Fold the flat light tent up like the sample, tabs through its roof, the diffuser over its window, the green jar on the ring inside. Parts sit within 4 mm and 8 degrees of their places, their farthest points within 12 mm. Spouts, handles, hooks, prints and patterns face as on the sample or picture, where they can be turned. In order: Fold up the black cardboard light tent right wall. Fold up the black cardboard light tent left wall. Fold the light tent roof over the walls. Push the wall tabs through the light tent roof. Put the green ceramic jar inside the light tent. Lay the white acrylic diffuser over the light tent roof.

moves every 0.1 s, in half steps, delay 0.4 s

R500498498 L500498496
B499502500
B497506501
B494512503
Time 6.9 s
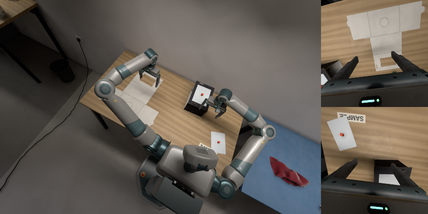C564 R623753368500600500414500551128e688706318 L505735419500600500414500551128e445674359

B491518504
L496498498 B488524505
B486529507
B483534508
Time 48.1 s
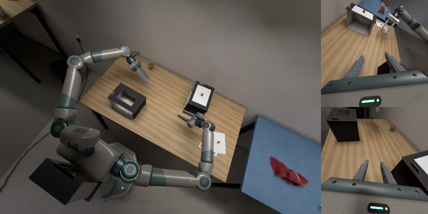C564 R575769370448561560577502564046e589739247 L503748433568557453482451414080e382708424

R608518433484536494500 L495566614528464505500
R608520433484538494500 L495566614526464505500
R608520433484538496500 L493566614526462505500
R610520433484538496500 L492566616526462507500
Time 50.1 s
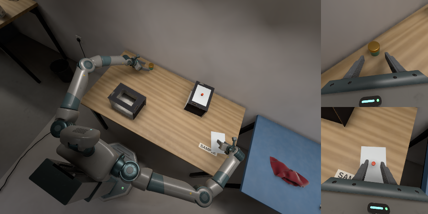C564 R658786320513586549597500475046e585734230 L501787499564567537550500414080e396710423

R496546514 L531520517
R496552514 L545530523
R498534508 L545532525
R496514502 L535522521
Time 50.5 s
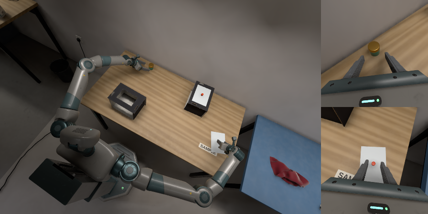C564 R658786320513587548597500474046e585734230 L501787499564567537550500414080e396710423

L524512515
R496496498
L504500502
hold
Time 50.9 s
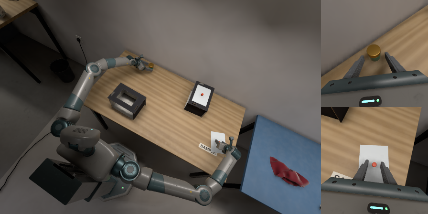C564 R657794322513587548597500474046e586736231 L509792503564567537550500413080e404720423

R498496500500500500464 L498498498500500500463
hold
hold
hold
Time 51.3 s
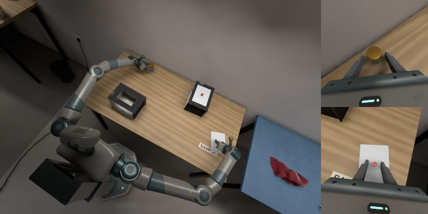C564 R657794322513587548597500474046e586736231 L512794505564567537550500413080e409725423

L496496498
R496488500 L496488498
R496478500 L496480498
R496468500 L498468498
R496466498 L498464498
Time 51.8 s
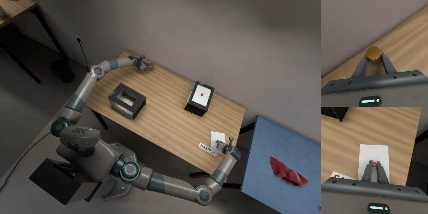C564 R657794322513587548597500474016e586736231 L512794505564567537550500413049e409725422

R498474498 L496472498
hold
R498492500 L496494498
hold
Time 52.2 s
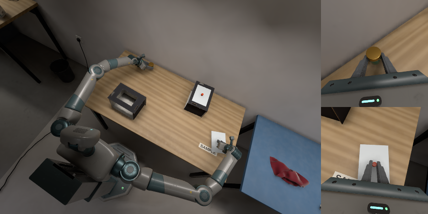C564 R657791322513587548597500474016e586735231 L512790505564567537550500413049e409723422

hold
hold
hold
hold
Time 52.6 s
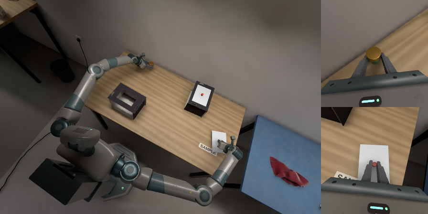C564 R657789322513587548597500474016e586735231 L512788505564567537550500413049e408721422

hold
hold
L498496496
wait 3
B499500501
B492503507
B479508518
L490492496502500498500 B465513530
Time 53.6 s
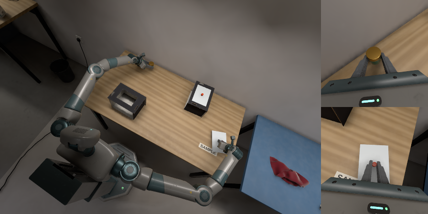C564 R657789322513587548597500474016e586735231 L512788505564567537550500413049e408721422

B454517539
B449519544
R498498498 B448519544
L504502498 B453517540
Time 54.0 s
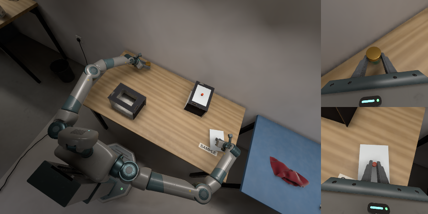C564 R651790327510587548598501478016e583735232 L500789504562568539553500415049e401721419

B462514533
B475509523
B489504511
hold
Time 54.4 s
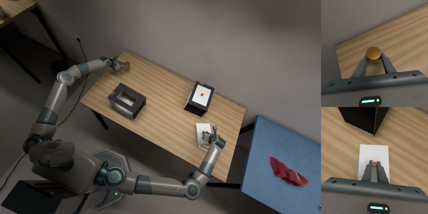C564 R626788339506587550599499489016e570735238 L455787497558567547563500422049e365720401

hold
hold
hold
hold
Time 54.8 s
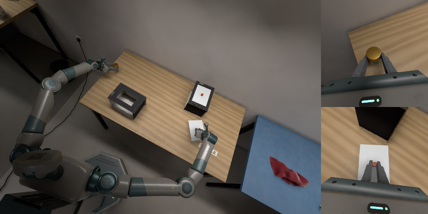C564 R612788345502587550600499496016e563735241 L429788491555567551568500427049e347721388

hold
hold
hold
hold
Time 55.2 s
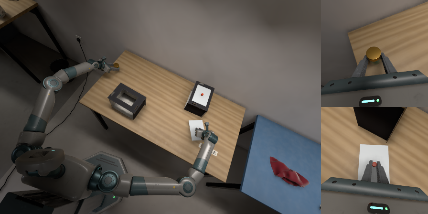C564 R612789346502587550600500496016e563735241 L430788491554567551568500427049e347721388

hold
hold
R470484509500494500500 L491496466500498500500
R441474520500490500500 L486496436500494500500e464432493
R425466524500486500500 L480494417500494500500e464408485
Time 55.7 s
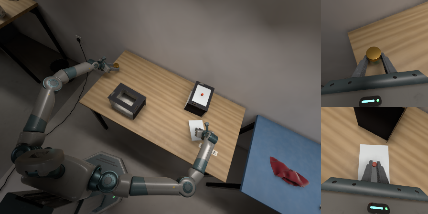C564 R612789346502587550600500496016e563735241 L430788491554567551568500427049e347721388

R435470518500488500500 L482496427500494500500e482426485
R454478513 L488498446e502448490
R466484511500494500500 L493500460498498500500e508460488
R468486511500494500500 L491500464498498500500e508466490
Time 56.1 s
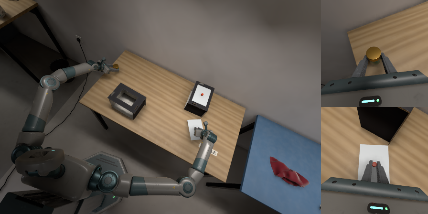C564 R608787347501587550600500499016e563734241 L429788487553567552569500428049e344714387

R468484511500494500500 L489498464e498474492
R466484509500494500500 L489496464500496500500e490484496
R468484509500494500500 L491496464e484492498
R462482511502492500500 L491500456500496500500e462504501
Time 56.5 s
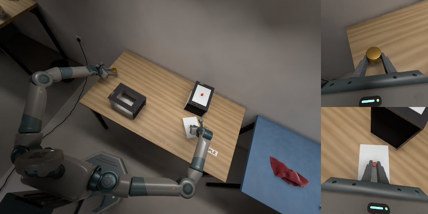C564 R599784350498587550600500505016e563734240 L427788476552567553571500430049e342701384

R452478515502492500500 L490500444500496498500e432526506
R443474518500490500500 L486498436500494498500e414542507
R437472520500488500500 L484496431e416548505
R423466526500486500500 L482496417500494498500e414558503
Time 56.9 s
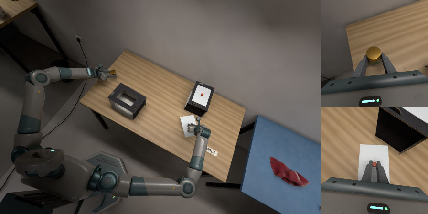C564 R593781352496587549600500509016e563733241 L426788471551567554572500431049e341696383

R405460531500482502500 L479498395500492500500e412564499
R391454537500480502500 L474494379500490500500e420550494
R385450539500478500500 L472494375502490498500e442534492
R383450540500478500500 L474496373500490498500e456514491
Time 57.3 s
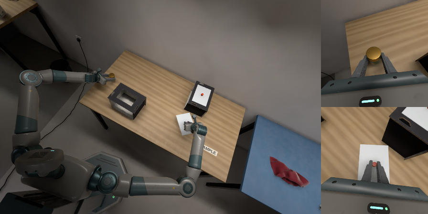C564 R584777356493587549599499514016e563733242 L424788460549567555575500434049e326701383

R383450538500478500500 L474498371500490500500e472508493
R383452540500478502500 L474498371498490500500e484508496
R383452538500478500500 L474500369498490500500e494506500
R383450538500478500500 L476500369498490500500e508506504
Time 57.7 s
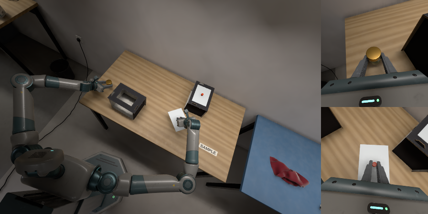C564 R569772361488587548597500524016e563732247 L420788443546567558578500437049e312710382

R383450538500478500500 L478502369500490502500e524506511
R383452538500476502500 L496504370500492502500e557506518
R383456538500476502500 L518506374500492502500e593508527
R381460540502478500500 L551508388e633508530
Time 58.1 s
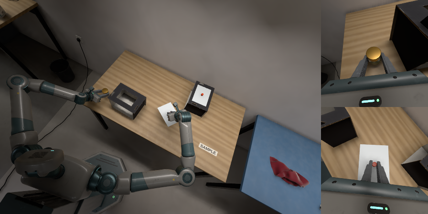C564 R546762369481587546592500538016e563730257 L415787418543567561582499443049e307712381

R381464540502478500500 L579508404498496502500e661510525
R379468540502478500500 L600510421e668512517
R379472540500478502500 L612510435e668504503
R375480540500476500500 L616510441e664498489
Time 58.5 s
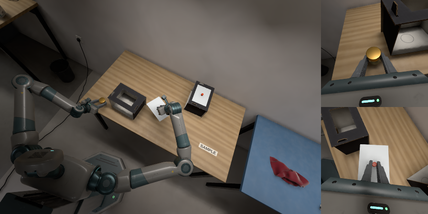C564 R525754376474587542586500551016e560727271 L414787395539566564586500448049e315713384

R375486540500476500500 L618508446e657500479
R375490538502476500500 L599506453e625508478
R375494538502478500500 L571502466e583512482
R377502540502478500500 L539500479500502498500e542510489
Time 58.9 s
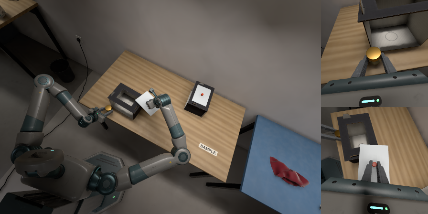C564 R504749384469587539578500562016e555724286 L431789381537567564587500450049e344715387

R379510540500478500500 L516498490
R407520529500482500500
R448532514
R482528503
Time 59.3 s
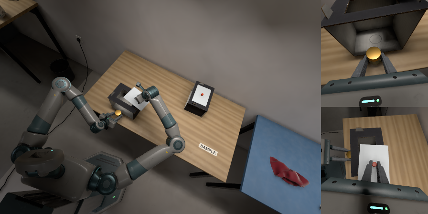C564 R482747391464587534568500573016e547721301 L449791372536567564587500450049e368715384

R496516498
hold
hold
hold
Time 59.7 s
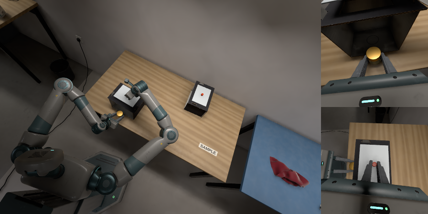C564 R466750397461587530560500580016e539722313 L451791372537567564586500450049e370715384

hold
hold
hold
hold
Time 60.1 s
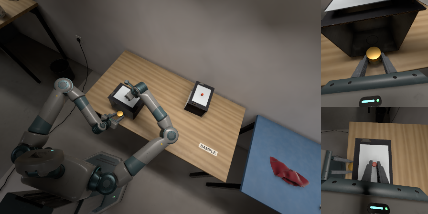C564 R465753397460587530559500580016e539724313 L452791371538567564586500450049e370715384

hold
L498498500
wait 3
R494506496 L496498498
R492516494
R494518496
R496514498500500500526
hold
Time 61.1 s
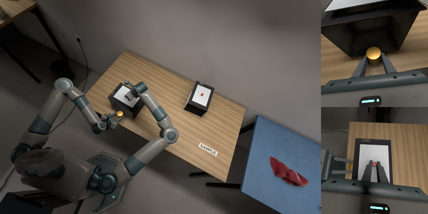C564 R465753397460587530560500580016e539724313 L452791372538567564586500450049e370715384

hold
hold
R498494496 L502498504
R506476492 L515498528
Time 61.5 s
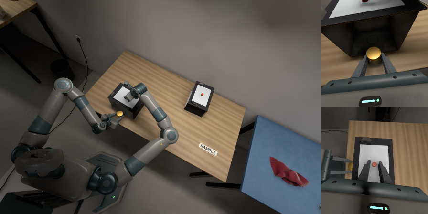C564 R465756397460587530559500580042e540726313 L452791371538567564586500450049e370716384

R518454485 L530498557e488500502
R541440469 L542498577e484500504
R563438454 L545498585e486502504
R578442444 L545498587e488506504
R580448444 L543500583502500498500e496508502
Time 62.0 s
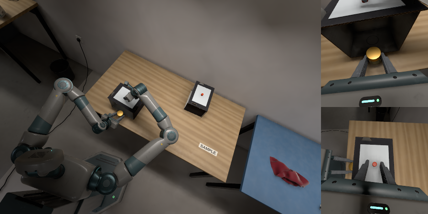C564 R465755396460587530559500580042e540725312 L453791373537567564586500450049e370716384

R553464462 L532502563
R525482481 L519504539
L508504516
L500506506500500500519
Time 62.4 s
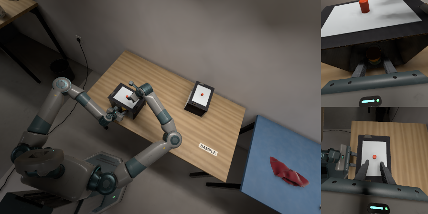C564 R475745390460587530560500580042e545721305 L461792388537567564587500450049e367715384

hold
hold
hold
L496498496
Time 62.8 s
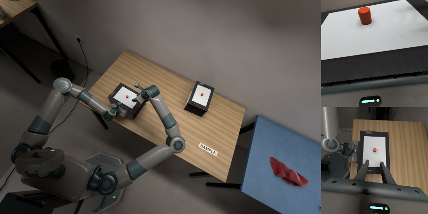C564 R482741385460587530560500580042e548720299 L465793397537567564587500450049e367717385

L487496480
L475492459
L464486437e500490498
L454484425e500486498
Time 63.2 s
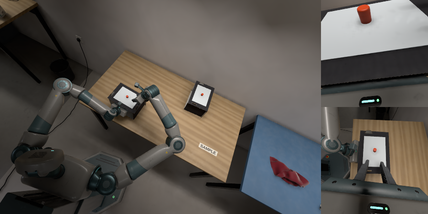C564 R482741385460587530560500580042e548720299 L465793397537567564587500450068e368717385

L449482412e506486496
L445480406e512488494
L443478404e514486494
L443478406e520488493
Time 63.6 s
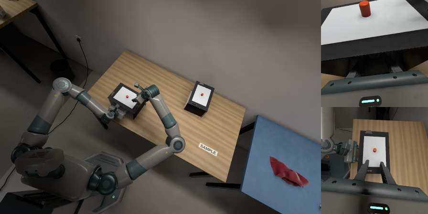C564 R482741385460587530560500580042e548720300 L461792389537567564587500450068e367717385

L452482423e522494493
L466488443e520498495
L479494467e512500496
hold
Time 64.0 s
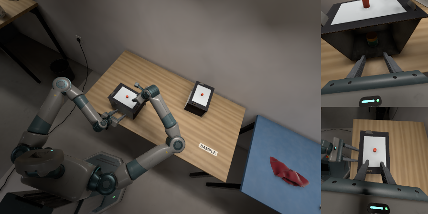C564 R482741385460587530560500580042e548720299 L452789373538567564586500450068e369714384

hold
hold
hold
hold
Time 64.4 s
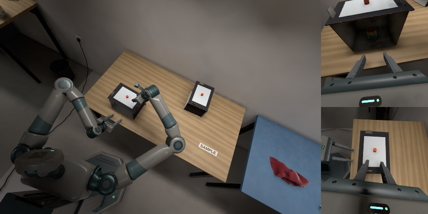C564 R482741385460587530560500580042e548720299 L446787363537567564586500450068e372713383

hold
hold
hold
hold
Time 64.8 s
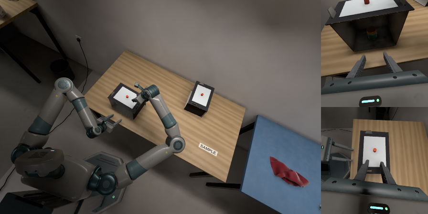C564 R482741385460587530560500580042e548720300 L446787363537567564587500450068e372713382

hold
hold
hold
